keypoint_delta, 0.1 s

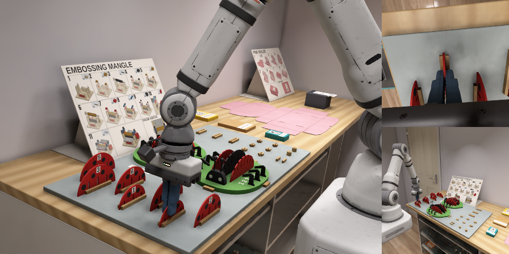R -6 414 781, 0 100 -1, -85 0 53, 2. Base. Camera 459, 3 28 96, 100 -10 0

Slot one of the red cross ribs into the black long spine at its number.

R500501500496500502504500497 B500500500
